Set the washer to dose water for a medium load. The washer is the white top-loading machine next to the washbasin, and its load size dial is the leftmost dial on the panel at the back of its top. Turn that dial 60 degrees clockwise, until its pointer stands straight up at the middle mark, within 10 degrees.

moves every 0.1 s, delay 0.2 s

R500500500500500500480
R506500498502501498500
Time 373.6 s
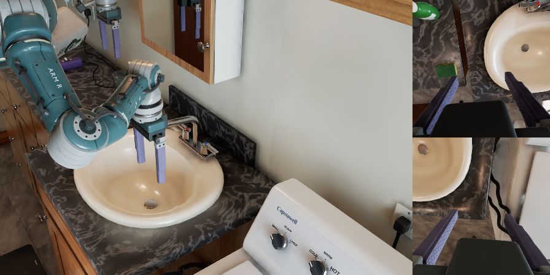C533 R469654456500600500559500419080e447598405 L422641597500600500559500419080e369580579

R517500494506502495500
R528501490509504491500
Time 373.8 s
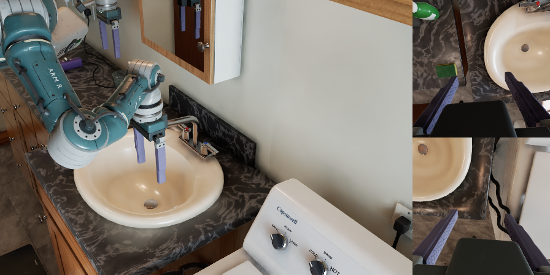C533 R469654456501600501558500419080e447598404 L422641597500600500559500419080e369580579

R535500487511505488500
R539500486513506487500
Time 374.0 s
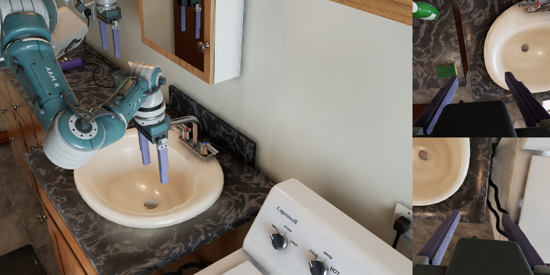C533 R474654454506600506557502418062e446595400 L422641597500600500559500419080e369580579

R541499486513505487500
R541499485513506487500
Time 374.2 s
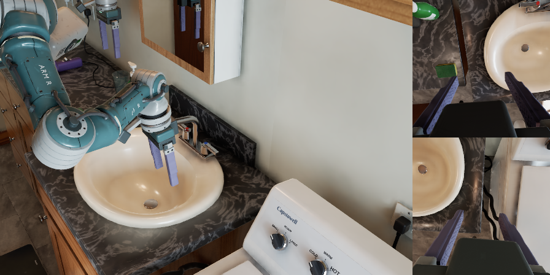C533 R481654451514598514554504416060e442592396 L422641597500600500559500419080e369580579

R541499485513506486500
R541499485513506486500
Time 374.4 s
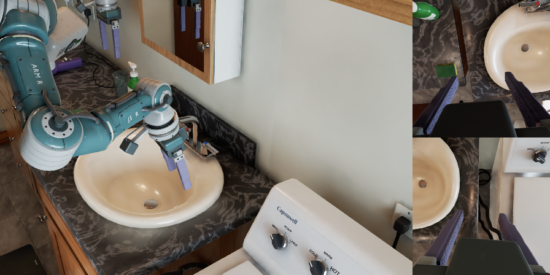C533 R490654449523595522551508414060e439592394 L422641597500600500559500419080e369580579

R541498485513506486500
R540498485513506486500
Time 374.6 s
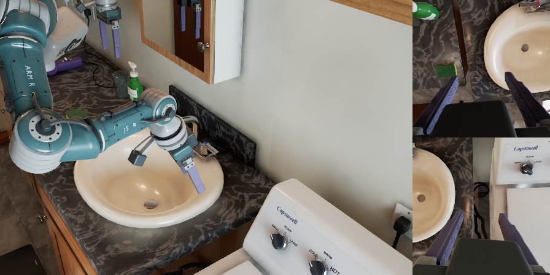C533 R497654446532590530549511413060e435593394 L422641597500600500559500419080e369580579

R539498485513506487500
R541498485513506486500
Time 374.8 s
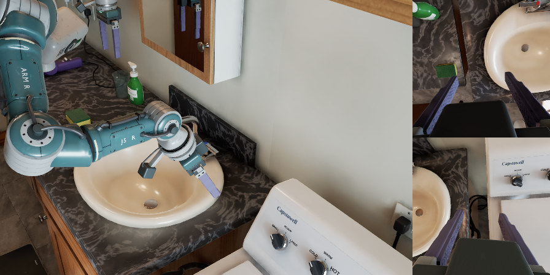C533 R505653443541584536546515413060e433594394 L422641597500600500559500419080e369580579

R541496484513506486500
R540497483513506486500
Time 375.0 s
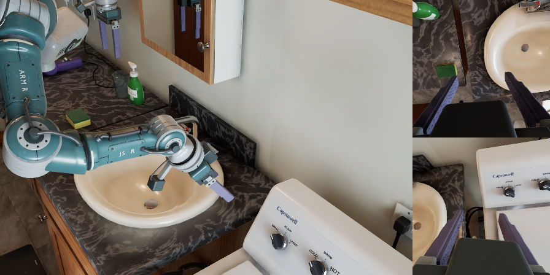C533 R513653440549576542545519412060e433596395 L422641597500600500559500419080e369580579

R540497483513506487500
R537497485512505488500
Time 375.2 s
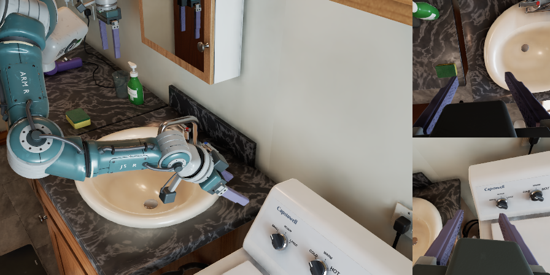C533 R521652437558568546543523413060e434598397 L422641597500600500559500419080e369580579

R530497488510504490500
R520498493506503493500
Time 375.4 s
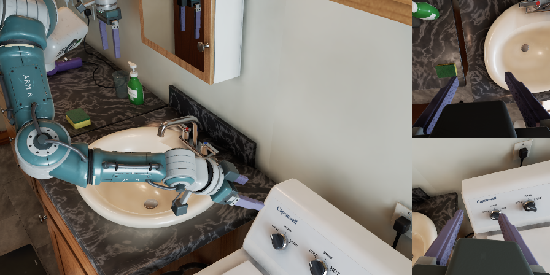C533 R528651434564559549542527413060e436601401 L422641597500600500559500419080e369580579

hold
hold
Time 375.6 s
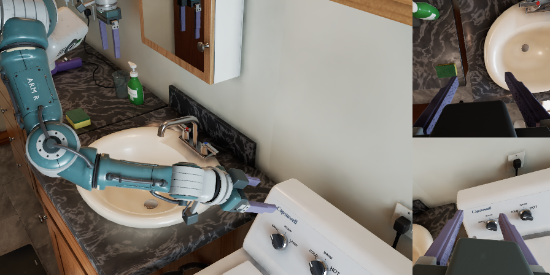C533 R533651432568552551541530414060e439604405 L422641597500600500559500419080e369580579

R500501500500500500500
hold
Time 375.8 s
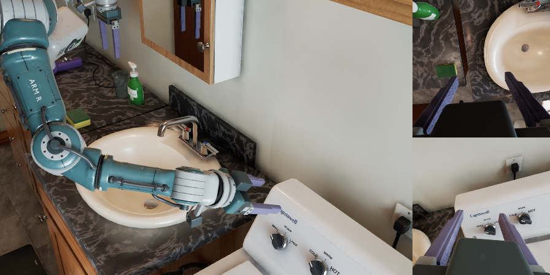C533 R533651432569552550541529414060e439604405 L422641597500600500559500419080e369580579

R500500500
R500500500
